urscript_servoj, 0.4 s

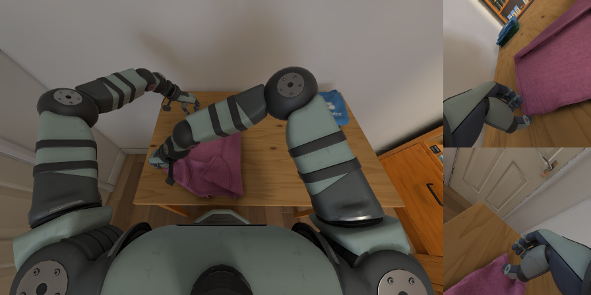R joints 112 -13 69 100 32 7 -50, 333 216 43, 0 0 -100, 25 97 0, 30, tips 12 18 104, 18 61 105, 3 61 106, -11 61 102. L joints 104 26 51 63 24 -39 -97, 620 143 33, -1 -1 -100, -37 93 -1, 26, tips 13 -20 104, 18 -59 105, 3 -58 105, -11 -59 103. Torso joints 647. Base. Head 0 60. Camera 122 2 563, 49 0 -87, 0 -100 0
servoj([1.9621, -0.2204, 1.2023, 1.7504, 0.5570, 0.1222, -0.8675]) # right
rq_move(162) # right
set_thumb([0.012, 0.018, 0.104]) # right
set_index([0.018, 0.061, 0.105]) # right
set_middle([0.003, 0.061, 0.106]) # right
set_ring([-0.011, 0.061, 0.102]) # right
servoj([1.8176, 0.4537, 0.8894, 1.0950, 0.4160, -0.6771, -1.6912]) # left
rq_move(174) # left
set_thumb([0.013, -0.020, 0.104]) # left
set_index([0.018, -0.059, 0.105]) # left
set_middle([0.003, -0.058, 0.105]) # left
set_ring([-0.011, -0.059, 0.103]) # left
set_torso([0.647])
set_base([0.000, 0.000, 0.0000])
set_head([0.0007, 1.0494])

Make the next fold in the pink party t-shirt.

servoj([1.9514, -0.2228, 1.1940, 1.7476, 0.5499, 0.1326, -0.8680]) # right
rq_move(161) # right
set_middle([0.004, 0.060, 0.105]) # right
set_ring([-0.011, 0.060, 0.102]) # right
servoj([1.8128, 0.4517, 0.8880, 1.0889, 0.4125, -0.6776, -1.6923]) # left
rq_move(175) # left
set_thumb([0.013, -0.021, 0.104]) # left
set_index([0.018, -0.058, 0.105]) # left
set_middle([0.003, -0.059, 0.105]) # left
set_base([0.000, 0.000, -0.0001])
